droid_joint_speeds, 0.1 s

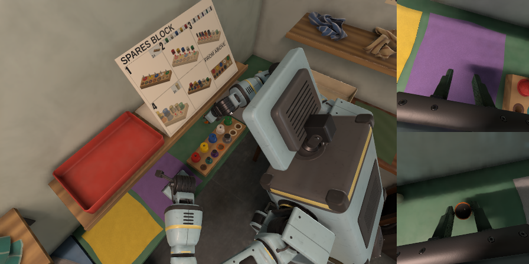R joints 128 27 -94 100 -121 79 79, 633 -100 43, 55 -3 -83, -4 -100 0, 36. L joints 141 68 -100 122 73 -71 -127, 547 306 83, 50 -5 -86, -8 -100 1, 38. Torso joints 266. Base. Camera 235 456 969, 35 -41 -84, -82 -57 -6

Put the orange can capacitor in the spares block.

[0.00, 0.00, 0.00, 0.00, 0.00, 0.00, -0.01, 0.84, 0.00, 0.00, 0.00, 0.00, 0.00, 0.00, 0.00, 0.65, 0.000, 0.000, 0.000, 0.00]
